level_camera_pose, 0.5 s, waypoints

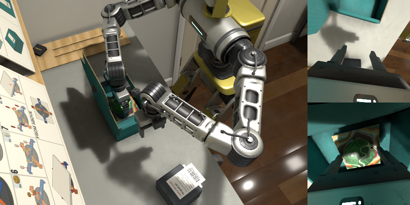R -124 996 669, 0 100 0, -48 0 88, 104. L 8 885 487, -1 100 0, 88 1 48, 70. Base. Camera 1037, 1 83 56, 100 -2 0
R469749417500600500452500588104 L502721372499600500588501548070 B500500500

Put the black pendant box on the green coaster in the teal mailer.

R468737419
